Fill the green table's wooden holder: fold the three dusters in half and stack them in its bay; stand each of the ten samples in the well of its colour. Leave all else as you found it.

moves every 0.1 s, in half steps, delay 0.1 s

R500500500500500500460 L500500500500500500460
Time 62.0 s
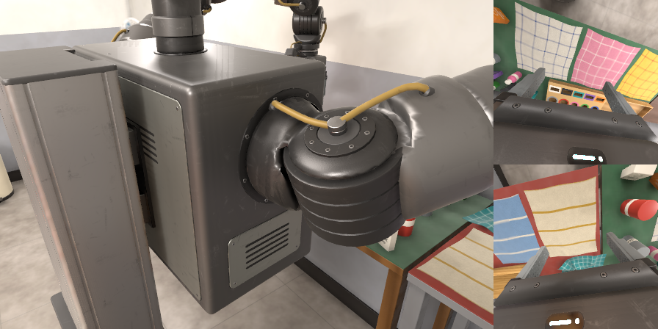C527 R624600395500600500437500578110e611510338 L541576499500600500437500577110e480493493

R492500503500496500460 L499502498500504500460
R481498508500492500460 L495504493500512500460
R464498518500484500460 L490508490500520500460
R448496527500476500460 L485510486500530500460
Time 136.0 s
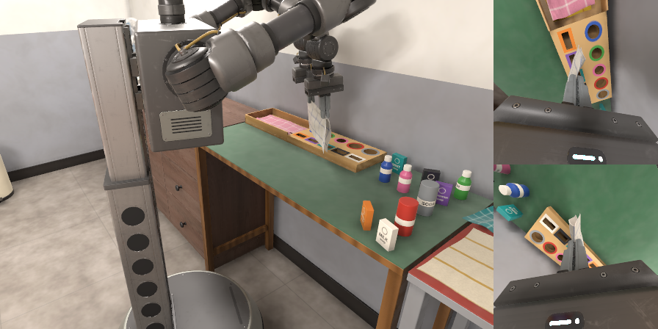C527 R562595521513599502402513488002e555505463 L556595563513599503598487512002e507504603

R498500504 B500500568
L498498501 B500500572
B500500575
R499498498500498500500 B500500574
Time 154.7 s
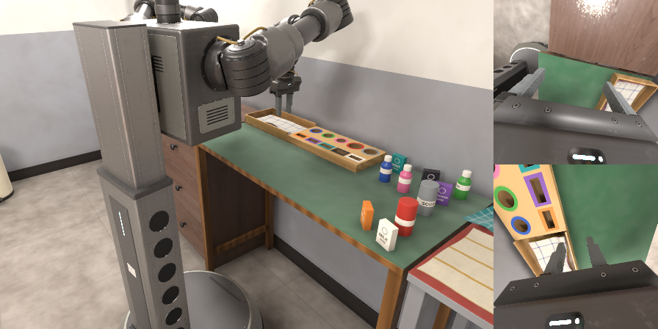C527 R534608568500600500421500438040e560517517 L462601614500600500581500559110e407509628

hold
hold
hold
B500500496
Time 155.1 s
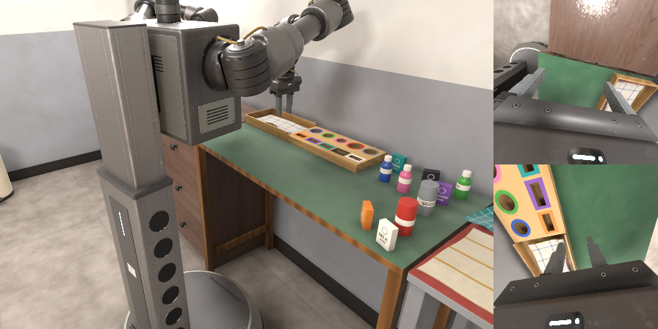C527 R534608567500600500421500438040e560517517 L462601614500600500581500559110e407509628

B500500485
B500500469
R505500497 B500500453
L508498497 B500500441
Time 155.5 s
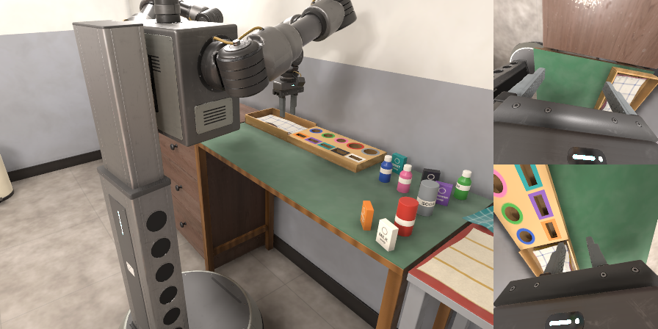C527 R538608562500600499418500443040e561517512 L469601613501600500584500554110e413509630

B500500433
R500500497 B500500428
B500500429
B500500432
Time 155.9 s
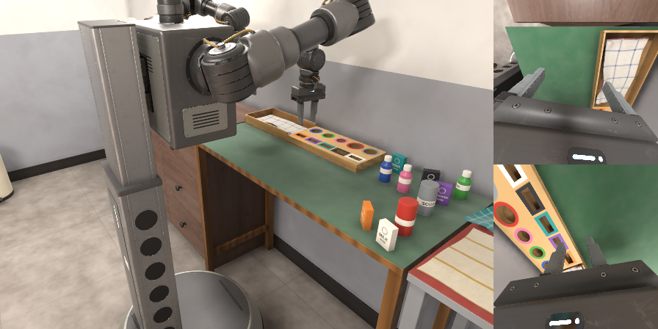C527 R555608537500600500407500463040e565517481 L499601603500600500594500534110e450509632

B500500442
B500500454
B500500468
R498500504 L497500502 B500500483
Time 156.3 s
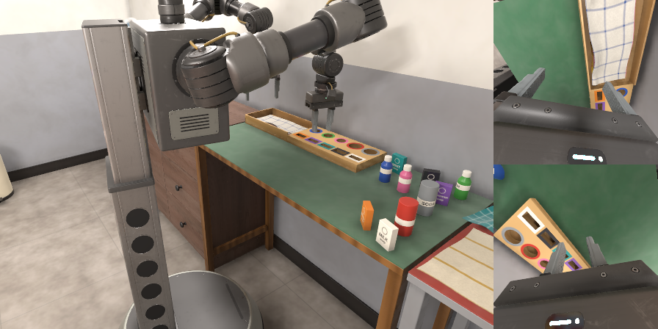C527 R561608521500600500403500476040e565517466 L515601594500600500598500521110e469508630

R496500505 L495500503
hold
hold
hold
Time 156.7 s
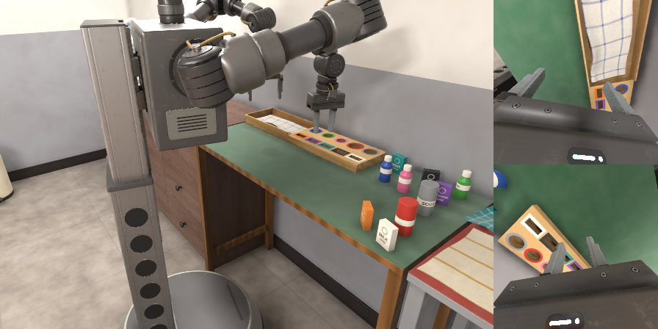C527 R562608520500600500402500478040e564517463 L517601593500600500598500519110e473509629

hold
R508500480
R517500458
R529500428500498500500
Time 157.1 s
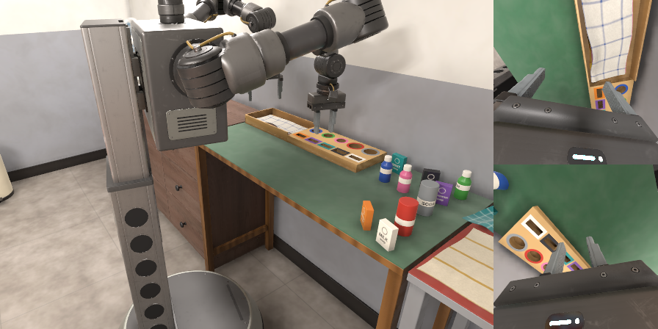C527 R562608518500600500403500478040e564517462 L517601593500600500598500519110e473509629

R537500407500496500500
R541500395
R537502393500496500500e520490397
R533502395
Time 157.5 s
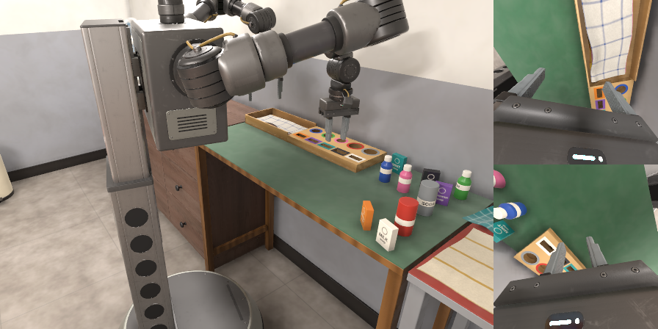C527 R569609500500600500403500476040e569516446 L517601593500600500598500519110e473509629

R531502395500496500500
R527502397
R526502395500496500500
R526502395e494496401
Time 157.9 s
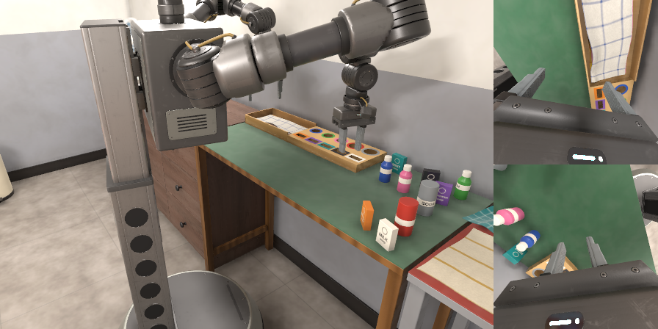C527 R575609480500600500404500474040e571516426 L517601593500600500598500519110e473509629

R523502395500496500500
R519502393500496500500
R516502388500496500500
R514502382500494500500
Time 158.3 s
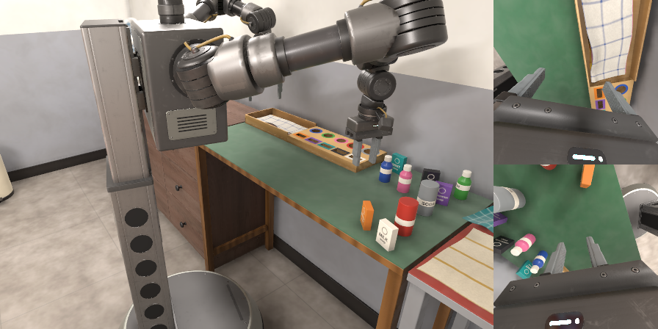C527 R579609460500600501404500471040e569516407 L517601593500600500598500519110e473509629

R510502380e465506395
R509504381497494500500e461506400
R506504388e458508407
R503506397498496501500e458514417
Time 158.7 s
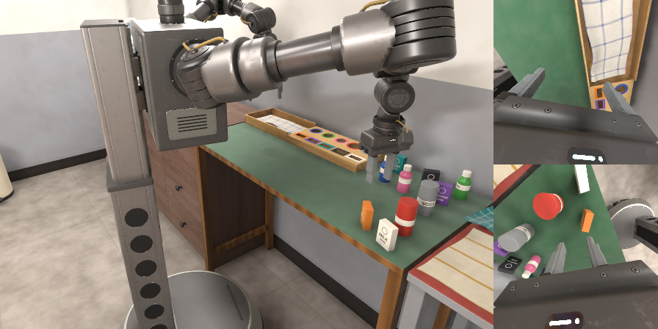C527 R581610437500600500405500467040e563517386 L517601593500600500598500519110e473509629

R503506407500496500500
R500510421
R500514434
R498532450
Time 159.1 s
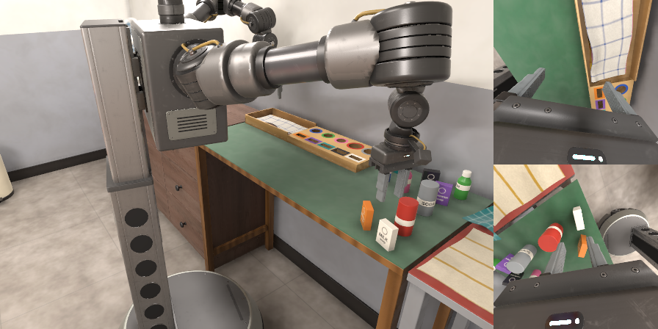C527 R581612419500600501406500465040e554521371 L517601593500600500598500519110e473509629

R498550462
R498560477
R499558488
R500552497e507534500
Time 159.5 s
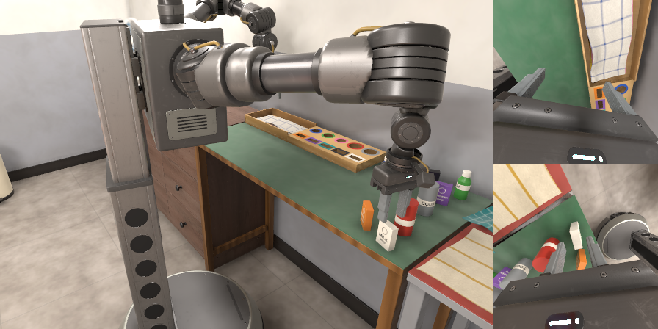C527 R581621413500600500406500465040e552526365 L517601593500600500598500519110e473509629

R500544500
R500534500
R500524500
R500512500
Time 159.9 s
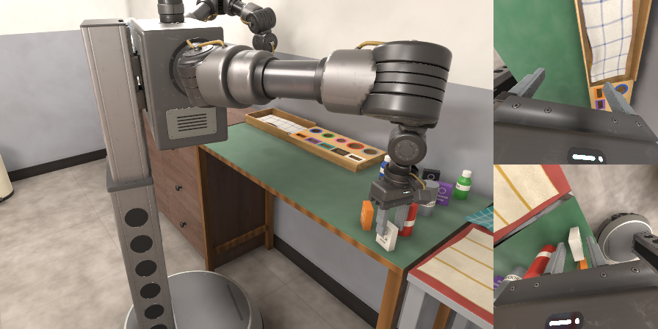C527 R581630412500600500406500466040e553532366 L517601593500600500598500519110e473508629

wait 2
R498500501
hold
R500500500500500500497
hold
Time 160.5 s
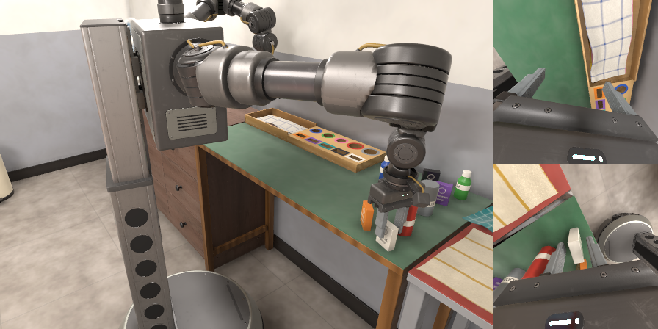C527 R581630413500600500406500466040e553533366 L517601593500600500598500519110e473508629

hold
R500500500500500500497
hold
R500500500500500500497
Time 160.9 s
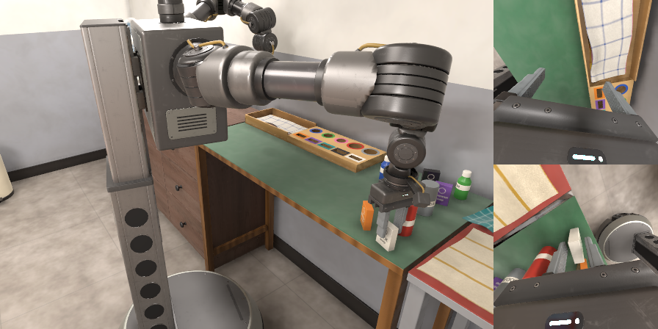C527 R581630413500600500406500466034e553533366 L517601593500600500598500519110e473508629

hold
R498500501500500500497
hold
R500500500500500500497
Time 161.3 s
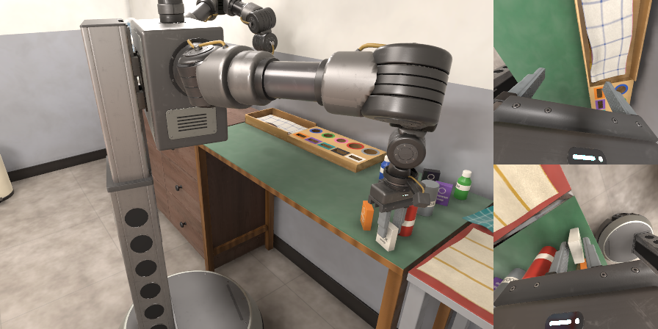C527 R581630413500600500406500466028e553533366 L517601593500600500598500519110e473508629

hold
R500500500500500500497
hold
R500500500500500500497
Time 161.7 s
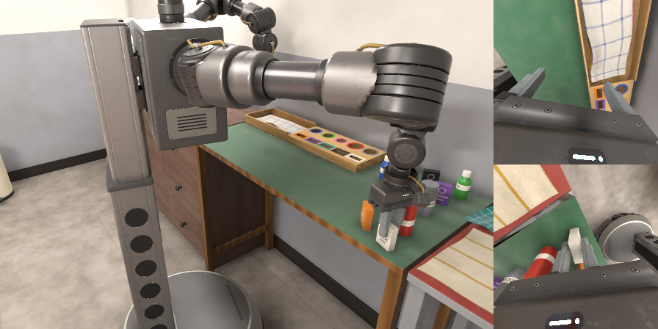C527 R581630413500600500406500466022e553533366 L517601593500600500598500519110e473508629

hold
R500498500500500500497
hold
hold
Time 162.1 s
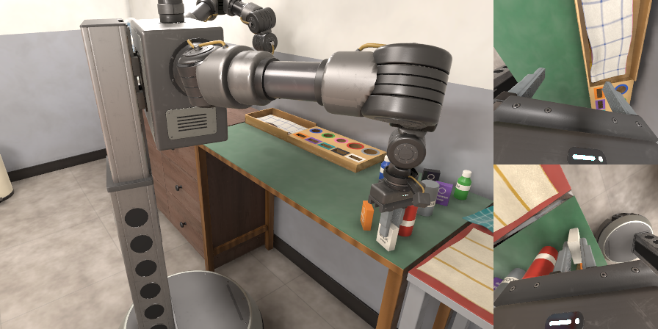C527 R581630413500600500406500466018e553533366 L517601593500600500598500519110e473508629

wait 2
R500490500
R499480498
R500464500
R498452501
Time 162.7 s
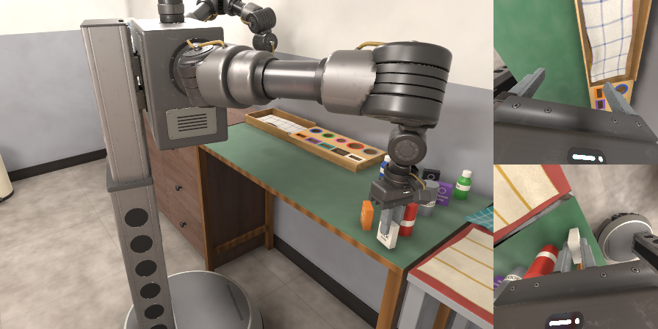C527 R581628412500600500406500466018e553532366 L517601593500600500598500519110e473508629

R498442504
R496436505
R496430518
R495426531e503460515
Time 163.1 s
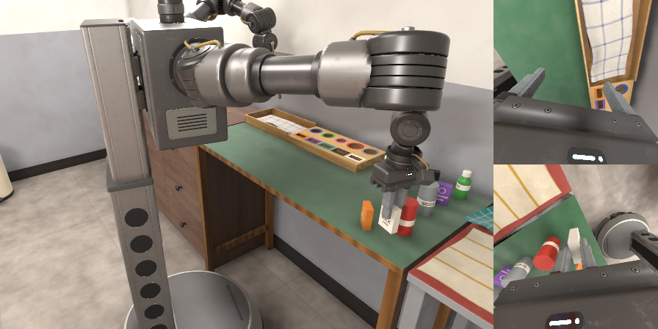C527 R580615414500600500406500466018e551526365 L517601593500600500598500519110e473508629

R492442545e514460530
R492460555e521466539
R494480568500498500500e530478550
R497492578500496500500e538482564
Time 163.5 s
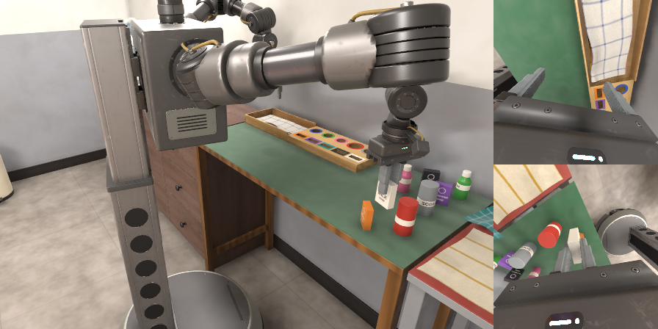C527 R579606422500600500406500466018e553521369 L517601593500600500598500519110e473509629

R499498592500494500500e544482579
R500498603500494500500e545480591
R502498614500492500500
R505498617500490500500
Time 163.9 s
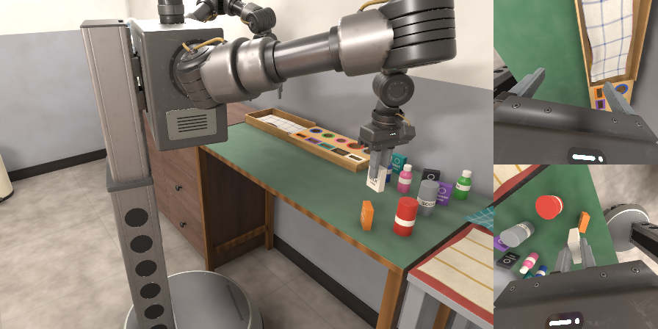C527 R579606440500600500407500462018e561517383 L517601593500600500598500519110e473509629

R507498620501490502500
R507498620501490502500
R509498616502490499500
R511500612502490499500e514494610
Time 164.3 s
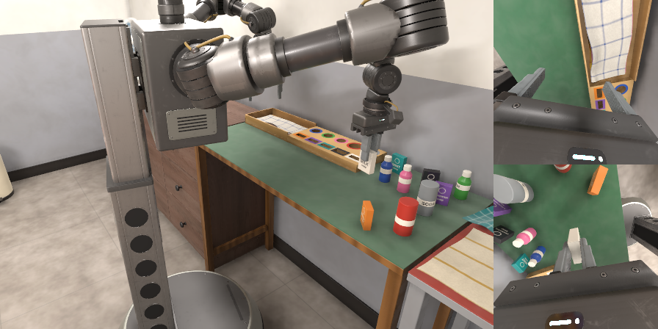C527 R581605463499600500410499456018e569516405 L517601593500600500598500519110e473509629

R513502611502490499500
R514504610500490500500
R517506610500488500500
R521510613502488499500
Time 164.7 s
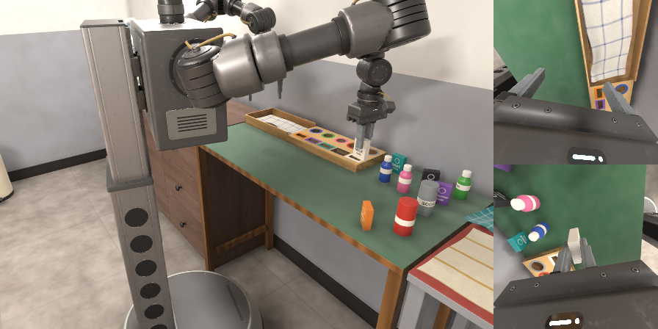C527 R583606485500600500413499450018e571515426 L517601593500600500598500519110e473509629

R522514610502488499500
R521518605502488499500
R519520589500490500500
R518522573
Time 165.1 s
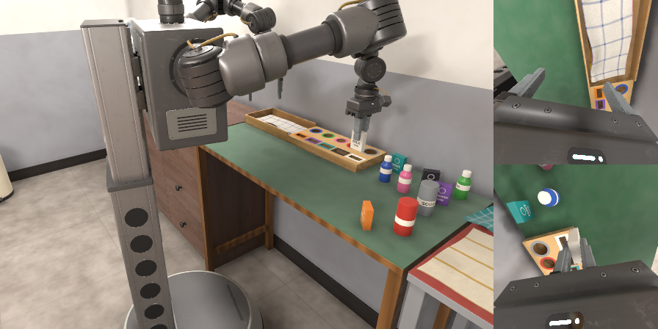C527 R588609506499600500418500443018e569519448 L517601593500600500598500519110e473509629

R514524551500496497500
R511526536
R507532524
R506536518
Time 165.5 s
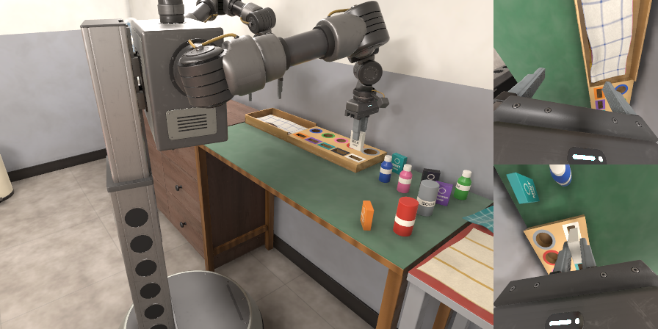C527 R590614516500600500419500441018e566524462 L517601593500600500598500519110e473509629

R505536511
R503526508
R501516502
hold
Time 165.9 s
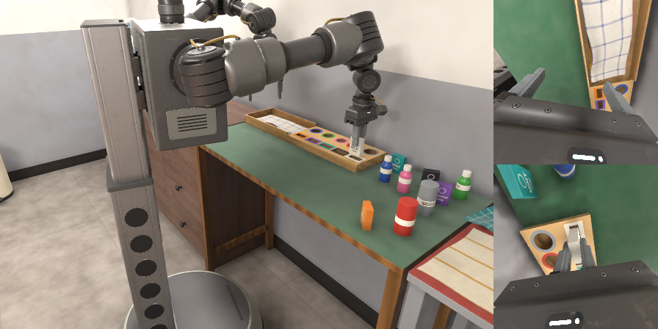C527 R591620518500600500419500441018e565529466 L517601593500600500598500519110e473509629

hold
hold
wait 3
R502498499
hold
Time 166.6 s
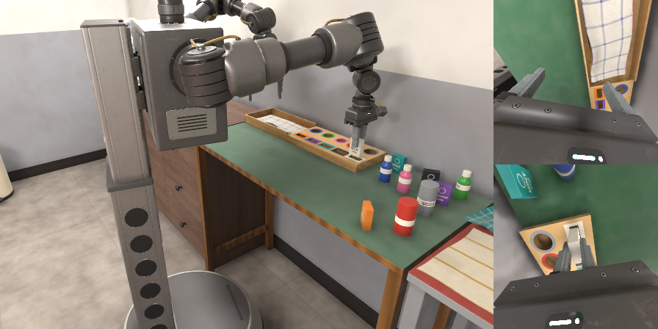C527 R591620518500600500419500441018e565530466 L517601593500600500598500519110e473509629

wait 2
R500502500
R500506500500502503500
R500510500
R500512500
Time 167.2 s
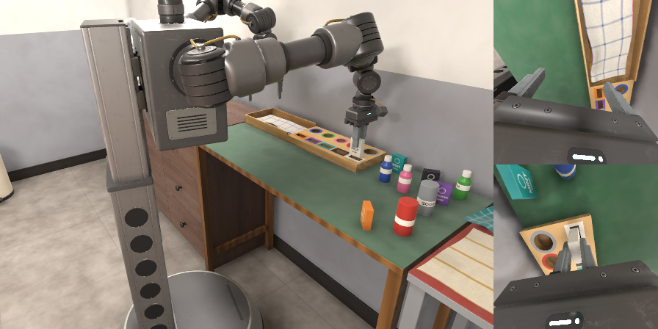C527 R592621518500600500419500441018e565530466 L517601593500600500598500519110e473509629

R500512500
R500512500e500500500
R500510500
R500510500
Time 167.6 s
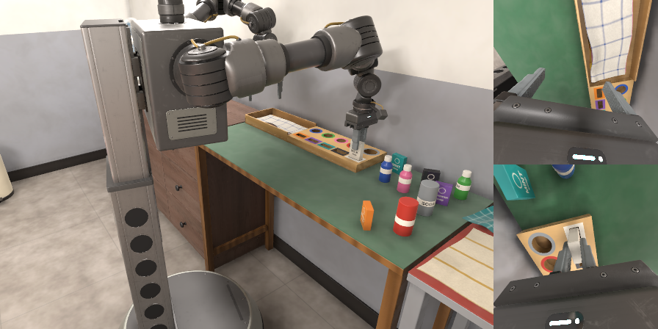C527 R592623518499600500419499442018e565532467 L517601593500600500598500519110e473509629

R500510500
R500512500
R500512500
R500512500
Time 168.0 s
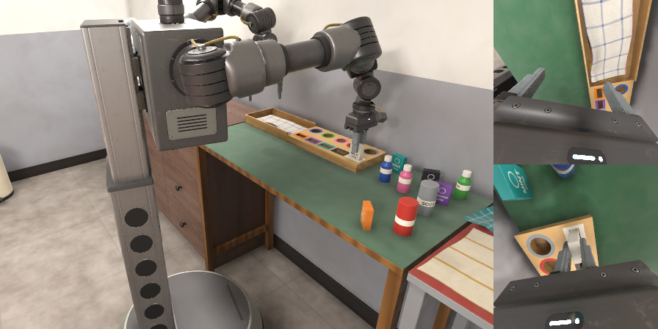C527 R592625518499600500419499442018e565533467 L517601593500600500598500519110e473509629

R500510500
R500510500
R500512500
R500512500
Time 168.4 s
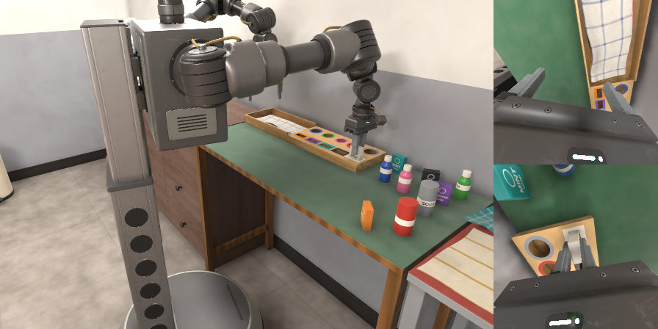C527 R592628518499600500419499441018e565534468 L517601593500600500598500519110e473509629

R500512500
R500500500
hold
hold
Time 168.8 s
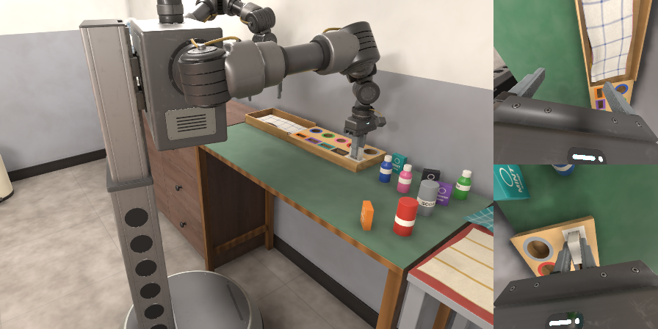C527 R592629518500600500419500441018e565535468 L516601593501600500598499519110e473509629

R499498498
hold
hold
R500500500500500500514
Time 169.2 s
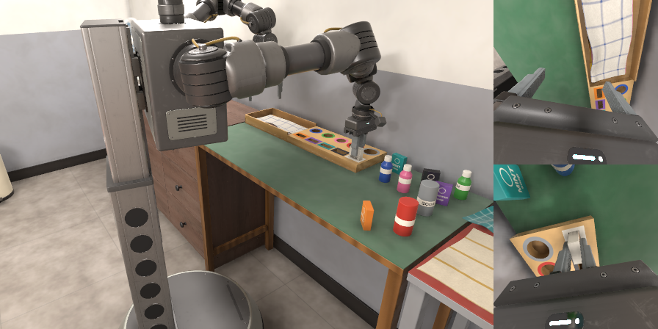C527 R592628518499600500419499442018e565535468 L517601593500600500598500519110e473509629

R500500500
hold
hold
hold
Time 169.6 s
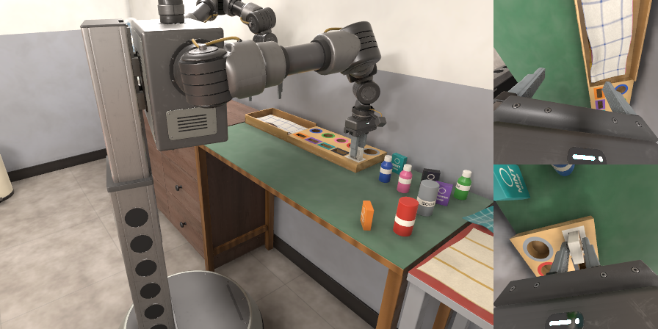C527 R592629518499600500419499441032e565535468 L517601593500600500598500519110e473509629

hold
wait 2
R500486500
R500474500
R501456502
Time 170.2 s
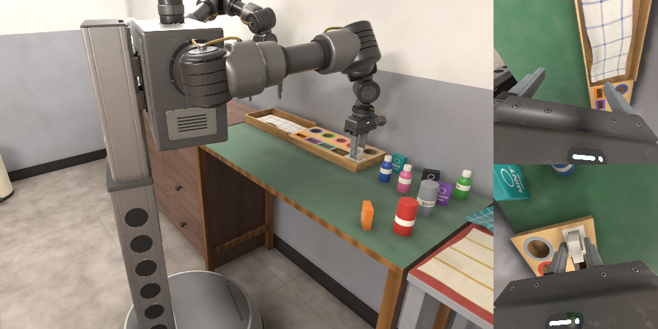C527 R592627518499600500419499442032e565534468 L517601593500600500598500519110e473509629

R499450498500500500538
R499446491499496498500
R494452477498490497500
R488454452495480493500
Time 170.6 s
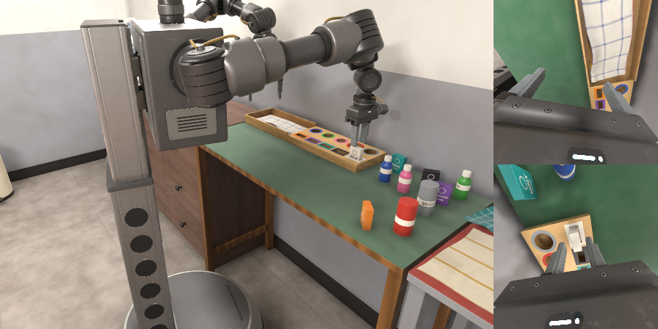C527 R591618517500600500420500440044e565528466 L517601593500600500598500519110e473509629

R483458424491470491500
R481466411490464490500
R483476407489462488500e509448427
R487486413490464490500
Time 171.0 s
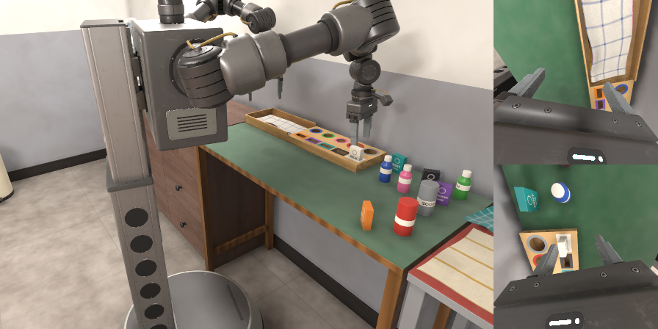C527 R588610503507600495433501425070e568519454 L517601593500600500598500519110e473509629

R492492417490466490500
R496494422492468489500
R499496420494468487500
R501494418495466489500
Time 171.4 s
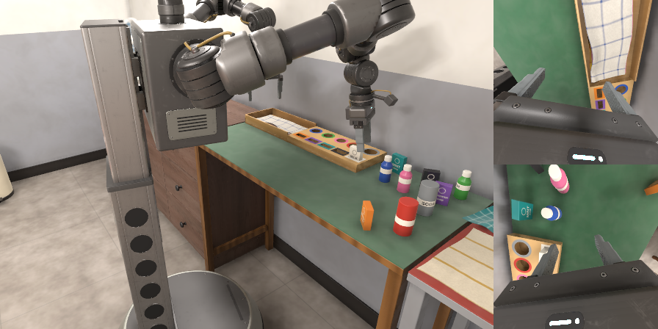C527 R587609488517598492452501412070e569512441 L517601593500600500598500519110e473509629

R502496417495466489500
R505496418496466488500
R505496418495468486500e496486422
R505496418496468488500e492488417
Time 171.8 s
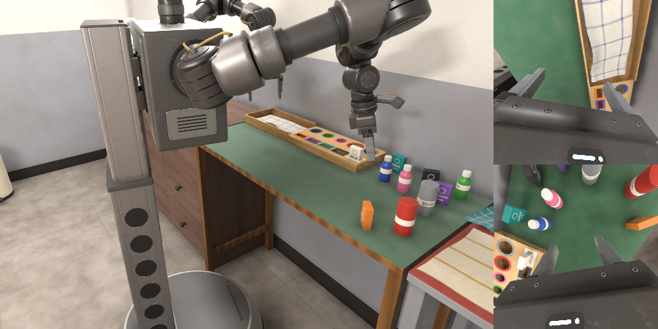C527 R587608472526596494473501404070e569509426 L517601593500600500598500519110e473509629

R505496418496468488500e493504407
R504498416496470488500e493524390
R506498415498470487500e485528386
R505502410499470488500e473526377
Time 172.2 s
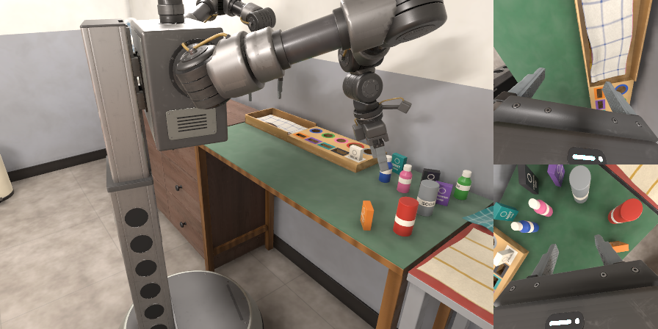C527 R588607456535594499494500400070e568510408 L517601593500600500598500519110e473509629

R504504406501470487500e462542360
R504508399501468487500e445564340
R505514396501470487500
R507518407502474489500
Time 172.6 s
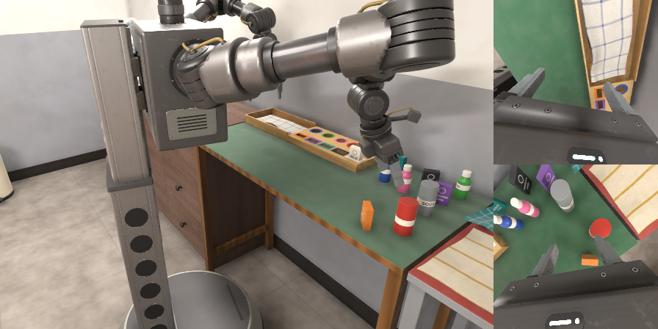C527 R589609434543590508518500402070e556521373 L517601593500600500598500519110e473509629

R507522427501480492500e426570389
R508524453501488494500
R510528476
R514532492500498500500
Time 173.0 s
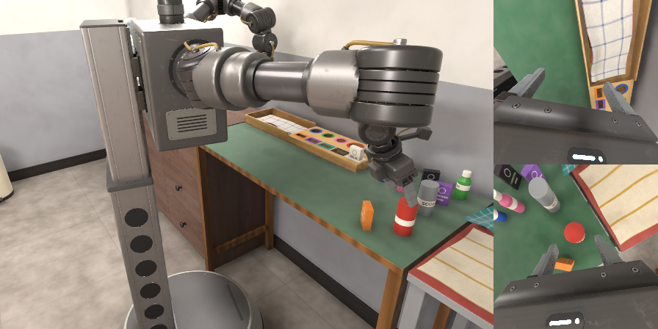C527 R590613424546588513527500404070e547531359 L516601593500600500598500519110e473509629

R516540498
R521546505
R525548511
R526542516
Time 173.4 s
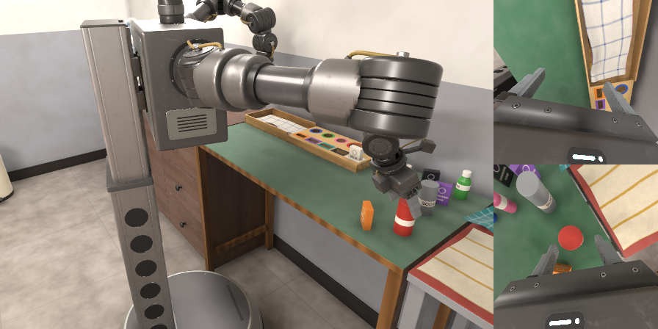C527 R594621424545588513528500404070e547535359 L517601593500600500598500519110e473509629

R523534515
R513520511
hold
hold
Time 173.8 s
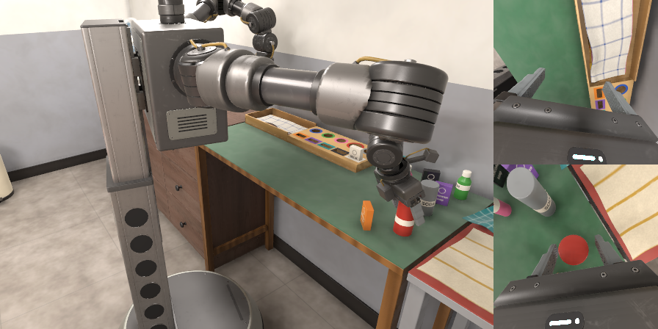C527 R597626426545588513528500404070e551538363 L517601593500600500598500519110e473509629

hold
hold
R502498499500500500497
hold
